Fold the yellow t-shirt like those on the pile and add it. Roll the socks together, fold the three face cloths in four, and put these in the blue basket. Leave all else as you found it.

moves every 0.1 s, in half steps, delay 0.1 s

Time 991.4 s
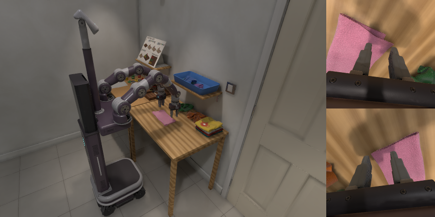C531 R530722587499600502404500471039e489616557 L503724642503600497562500579035e450624623

R506490475500528500500 L506500497500466498500
R504488476500530500500 L506500497500466500500
R504488476498530500500 L506500497500464500503
R506490475498528500504 L506502499500464500500
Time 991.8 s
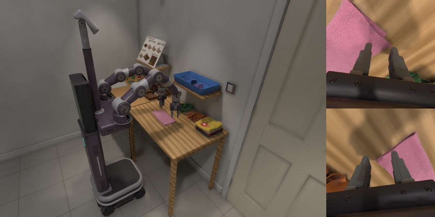C531 R532720582500600502400500494042e490614554 L504724642504600498538500592035e450625622

R506492475498528500500 L504502500500466498500
R505492473498530500500 L504502500500466498500
R505490473498530500500 L502502498500466500500
R506490475498530500504 L502502498500466500500
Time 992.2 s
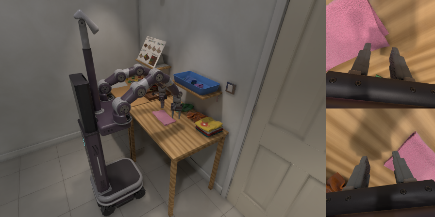C531 R533718577500600500401500516046e490612551 L506725642505600499513500599038e451626622

R507490473500532500500 L504502500500468498500
R507492473500534500500 L504502500500472498503
R505492473500536500500 L502502500500474500500
R505492473500536500503 L502504500500472500500
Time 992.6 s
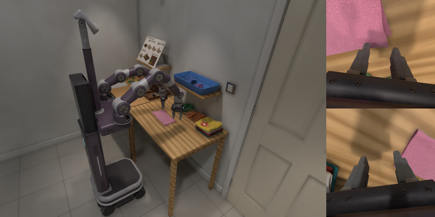C531 R535717571500600500408500540050e491610548 L507726642506600501489500599041e451627622

R505490473500536500500 L502506498500472498500
R507492471500536500500 L502506498500474498500
R507492471500534500500 L502504500500474500500
R507492471498534500503 L502506500500472500500
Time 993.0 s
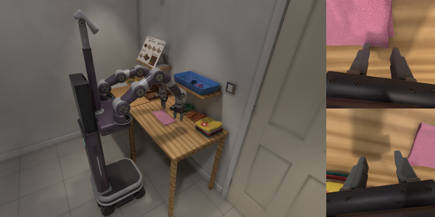C531 R537715565500600501423499564053e491609544 L508727642506600501469500595041e452628621

R507492471498536500500 L502506500502472498500
R505494473500534500500 L500506498502474498500
R504496478500526500500 L500504498500480500500
R501496486500518500500 L500502500500486500500
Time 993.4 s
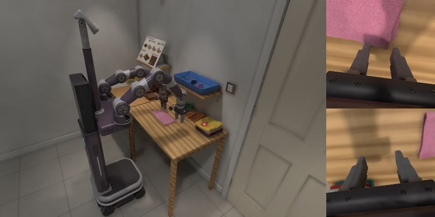C531 R539714559500600500442500581056e492608541 L508729641506600503450500587041e453629621

R499496494
hold
hold
hold
L500504498
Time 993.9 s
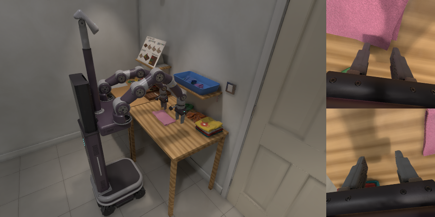C531 R539714558500600500446500584056e492607539 L509729642506600504446500584041e453630621

L504514496498500500500
L508526495498500502500
L510532495
L504528496
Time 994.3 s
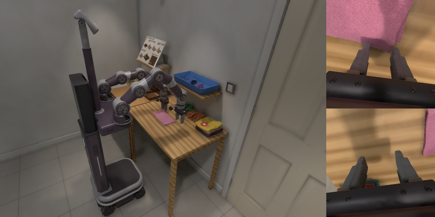C531 R539714558500600500446500584056e492607539 L510734641505600503446500584041e454634621

R498498498 L502518498
L498508500
L498502500
hold
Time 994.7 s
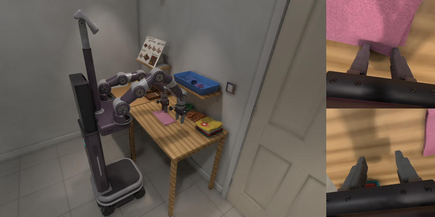C531 R539714558500600500446500584056e492607539 L511737640505600503446500584041e456638621

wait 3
L498502500
hold
L498502500
hold
hold
L498504498
L500504498500500500497
L500502496
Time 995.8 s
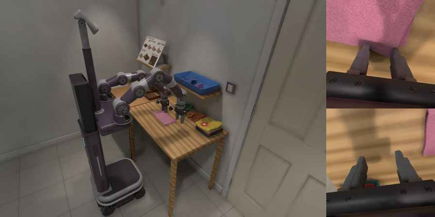C531 R539714558500600500446500584056e492608539 L511738640505600503446500584041e456639621

L500502496500500500496
L500504496
L500504496500500500497
L500502496
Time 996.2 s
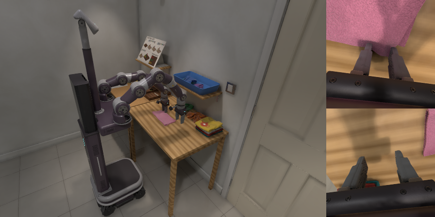C531 R539714558500600500446500584056e493608539 L512738640505600502447501584031e456639620

L500502496500500500497
L500504496
L500504496500500500497
L499502494
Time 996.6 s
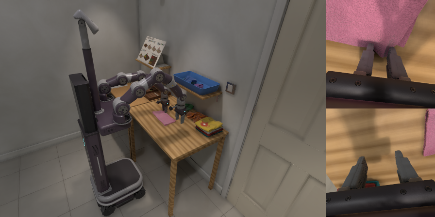C531 R539714558500600500446500584056e493608539 L512738639505600502447501585025e456640620

L499502494502500500497
L500504496
L500504496500500500497
L500502496
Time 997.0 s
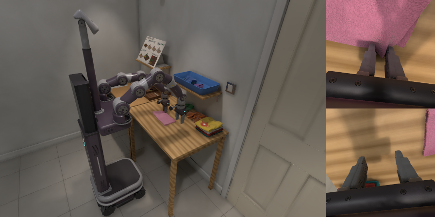C531 R539714558500600500446500584056e493608539 L512738638504600503447500584019e456640619

L500502496500500500497
L501504494
L500502496500500498497
L500502496
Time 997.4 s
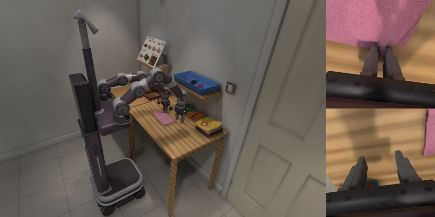C531 R539714558500600500446500584056e493608539 L513738637504600502447500584013e456640619

L500502496500500500497
L500502496
L500504496500500500495
L500504496500500500495
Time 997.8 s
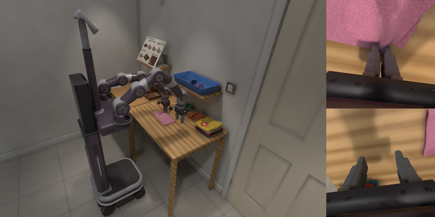C531 R539714558500600500446500584056e492608539 L513738637505600502446501584005e457640619

L498504498
hold
hold
L496502498500500500490
hold
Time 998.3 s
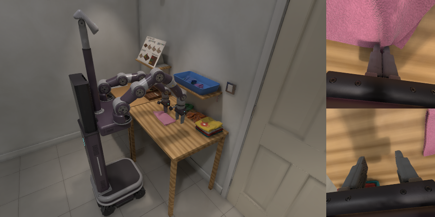C531 R539714558500600500446500584056e493608539 L513738637505600502446500584004e457640618

L496504500
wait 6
L496496500
L496490500
L494482499
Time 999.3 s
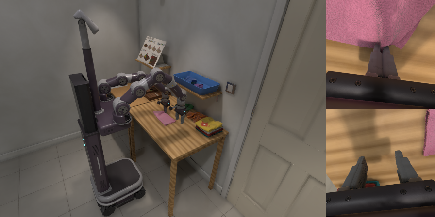C531 R539714558500600500446500584056e492608539 L513737637505600502446500584004e457640618

L492474497
L487470493
L483470492500500502500
L479474492
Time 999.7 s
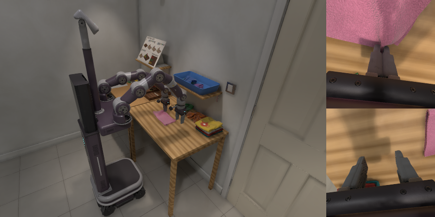C531 R539714558500600500446500584056e492607539 L512733636505600502446500584004e455634618

L479482490498498504500
L479498490
L479514492498500504500
L488520497
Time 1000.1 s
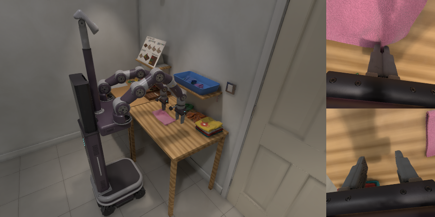C531 R539714558500600500446500584056e492608539 L508730634503600502446500584004e454630617

L496524502
L503520506
L503514506
hold
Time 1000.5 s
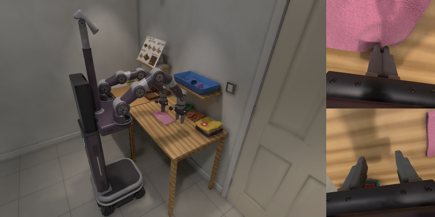C531 R539714558500600500446500584056e492608539 L507735634501600501446499584004e455633617

L500500500
hold
hold
L496490500
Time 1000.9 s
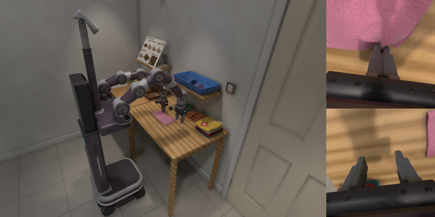C531 R539714558500600500446500584056e492607539 L507736634501600502446499584004e455634618

L494478501
L490464499498500500500
L485456495
L479452492498500502500
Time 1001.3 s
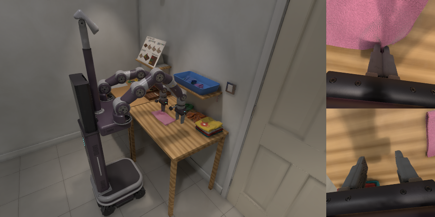C531 R539714558500600500446500584056e492607539 L507731634502600501446500584004e454630617

L475452488
L471456487498500502500
L466460485
L464466481498500502500
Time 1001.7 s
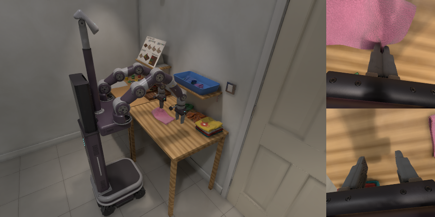C531 R539714558500600500446500584056e492608539 L502722632501600500446500584004e450620616

L462470480
L468478485
L479486490
L489492495
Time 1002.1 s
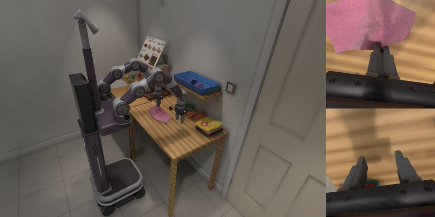C531 R539714558500600500446500584056e492608539 L495715628501600500446500584004e445611614

hold
hold
hold
hold
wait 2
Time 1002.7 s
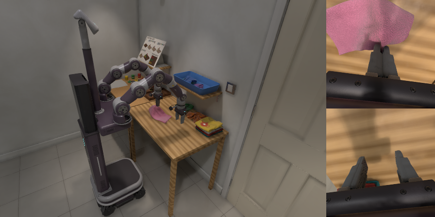C531 R539714558500600500446500584056e492608539 L493715628500600500446500584004e444610614

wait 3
L496504504
L495512513500498500500
L492524523500494500500
L489534531502492500500
L489538533502492500500
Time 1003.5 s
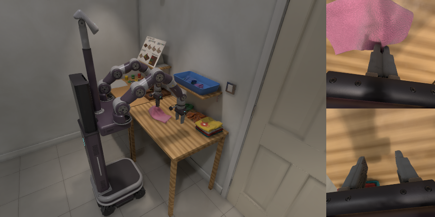C531 R539714558500600500446500584056e492608539 L493718630500600499445500583004e445613615

L493538533502490500500
L493538533500490500500
L493538533500490500500
L495536535502490498500
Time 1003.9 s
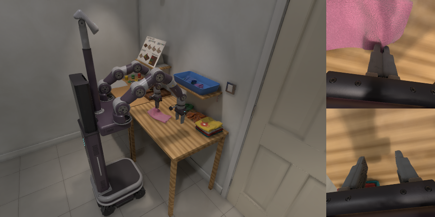C531 R539714558500600500446500584056e492608539 L492727638499600500439500579004e447619620

L497532534502490498500
L497524526500492500500
L496514519500494500500
L497506508
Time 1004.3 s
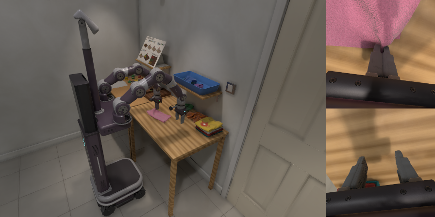C531 R539714558500600500446500584056e492607539 L491734645500600500434500575004e448626625

L498500502
hold
hold
L498492498500498500500
L498484496500496500500
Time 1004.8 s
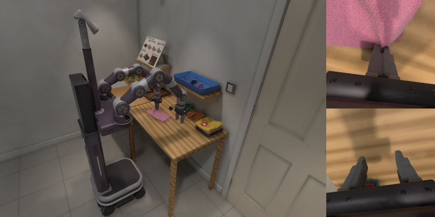C531 R539714558500600500446500584056e492607539 L491735646500600500433500574004e448627626

L497474490500494500500
L494470484500492500500
L492468481500492500500
L489472475500494500500
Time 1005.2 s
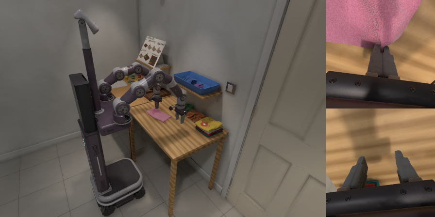C531 R539714558500600500446500584056e492608539 L491730644500600500430500572004e447622624

L487476471500494500500
L485480469500492500500
L483492476500492500500
L484508485498492500500
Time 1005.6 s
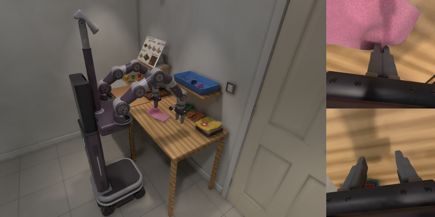C531 R539714558500600500446500584056e492608539 L488725638501600501427500568004e445616621

L489522495498494500500
L494532501500496500500
L501534508
L506528516500498500500
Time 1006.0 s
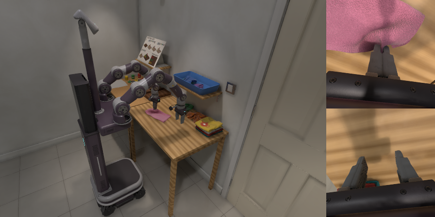C531 R539714558500600500446500584056e493608539 L486730636500600500424500565004e446618620

L508520515
L507512511
L503504506
hold
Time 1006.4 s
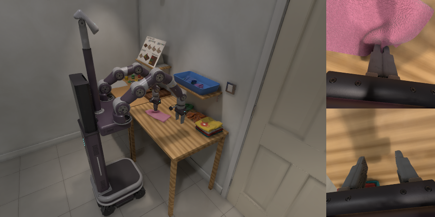C531 R539714558500600500446500584056e492608539 L488735639500600500424500565004e448623623

hold
L494498503500500500510
L491498507500500500518
L489498507
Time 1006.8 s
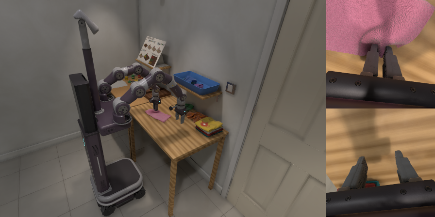C531 R539714558500600500446500584056e492608539 L488735640500600500424500565022e448624623

L491500507
L492500505
L492500505
L489500507
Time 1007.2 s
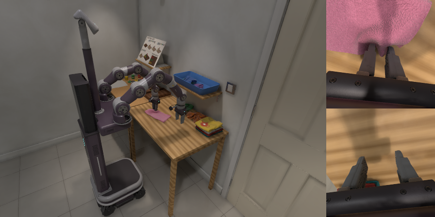C531 R539714558500600500446500584056e492608539 L486735642500600500424500565022e447623624

L483500512
L479500514
L478500516
L478498518
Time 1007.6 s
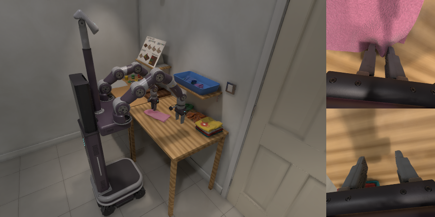C531 R539714558500600500446500584056e492608539 L483736644500600500424500565022e446623626

L478498518502500498503
L477496514
L479492512500500500505
L484484506
